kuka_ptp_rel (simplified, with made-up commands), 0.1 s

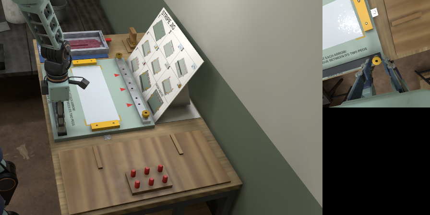R joints 51 38 45 142 -72 27 -120, 318 -44 66, 0 0 -100, -4 -100 0, 39. Torso joints 429. Base. Camera 241 -1023 943, 32 71 -63, 94 -32 12

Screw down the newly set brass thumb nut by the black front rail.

PTP_REL {A1 0.02, A2 -0.09, A3 0.06, A4 0.10, A5 0.01, A6 -0.01, A7 0.15}
GRIP(0.1)
